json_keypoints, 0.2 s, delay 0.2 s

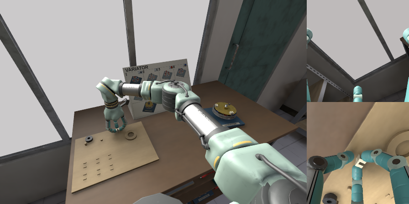R 608 -119 30, 0 0 -100, -100 9 0, 16, tips 0 -16 146, 14 7 146, -15 7 146. L 398 392 412, 98 -20 -7, -21 -98 -5, 142, tips 0 82 147, 71 -41 147, -71 -41 147. Base. Head -30 36. Camera 101 -41 546, 70 -40 -59, -50 -87 0
{"right": {"points": [608.4, -118.7, 150.2, 625.9, -120.3, 30.1, 589.8, -117.2, 30.3], "thumb": [0.0, -15.7, 146.4], "index": [14.1, 7.0, 145.6], "middle": [-15.3, 7.3, 145.8]}, "left": {"points": [280.6, 416.0, 420.9, 381.1, 312.6, 408.3, 414.5, 471.0, 416.5], "thumb": [0.0, 82.0, 146.6], "index": [71.1, -41.0, 146.5], "middle": [-71.1, -41.0, 146.5]}, "base": [0.0, 0.0, 0.000], "head": [-0.519, 0.627]}

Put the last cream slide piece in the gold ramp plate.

{"right": {"points": [607.2, -120.6, 174.8, 617.8, -120.7, 54.8, 596.2, -119.0, 54.8], "thumb": [0.0, -15.5, 146.4], "index": [9.5, 6.8, 143.7], "middle": [-11.1, 7.0, 144.3]}, "left": {"points": [280.6, 416.1, 420.8, 381.2, 312.7, 408.1, 414.5, 471.1, 416.5]}, "base": [-0.1, -0.2, 0.000], "head": [-0.518, 0.627]}
